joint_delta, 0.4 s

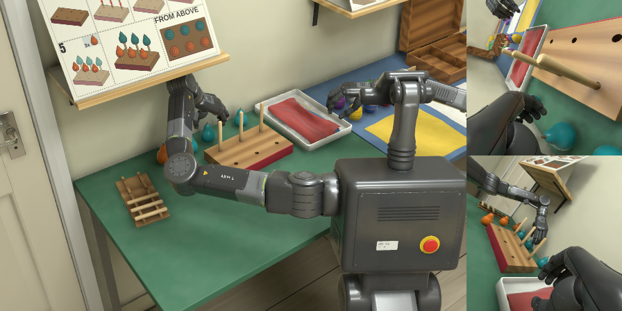R joints 112 34 -86 96 130 -36 -38, 542 55 127, 6 49 -87, 10 86 50, 26, tips 15 26 125, 21 67 126, 4 68 125, -12 68 122, -27 69 109. L joints 87 70 -47 76 -76 86 102, 569 468 70, 31 15 -94, -24 97 8, 66, tips 15 -6 124, 21 -87 125, 4 -87 125, -12 -88 122, -28 -90 109. Torso joints 109. Base. Camera -870 431 1083, 78 -2 -62, -3 -100 0

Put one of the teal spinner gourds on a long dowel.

R500500500500500500500501t500500500i500501500m500500500r500500500l500500500 L499485490477490512497501t500500500i500500500m500500500r500500500 B500500500
